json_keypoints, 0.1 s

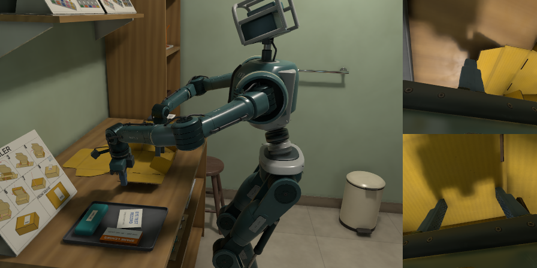R 466 -60 15, 2 0 -100, 4 -100 0, 90. L 522 275 44, 0 -21 -98, 3 -98 21, 0. Base. Camera 112 1383 649, 11 -94 -34, -99 -12 2
{"right": {"points": [463.3, -60.1, 134.8, 464.2, -5.4, 14.8, 468.0, -115.0, 15.0]}, "left": {"points": [521.3, 300.2, 161.2, 522.2, 265.7, 45.8, 521.6, 285.2, 41.7]}, "base": [0.0, 0.0, 0.000]}

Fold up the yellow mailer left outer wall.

{"right": {"points": [462.6, -59.3, 121.2, 463.4, -5.5, 0.7, 467.7, -115.7, 1.9]}, "left": {"points": [523.9, 286.6, 179.1, 524.6, 236.2, 69.7, 524.2, 255.0, 62.9]}, "base": [0.0, -0.2, -0.001]}
